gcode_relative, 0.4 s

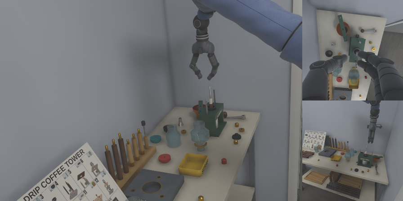R 412 -944 1067, 0 0 -100, -94 34 0, 28, tips 0 -26 176, 15 24 178, -15 25 178. Base. Camera 506 687 1620, 11 -92 -37, -99 -6 -13

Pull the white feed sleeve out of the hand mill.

G91 G1 X-8.8 Y29.8 Z-18.4 A0.0 B0.4 C-1.7 S27.9
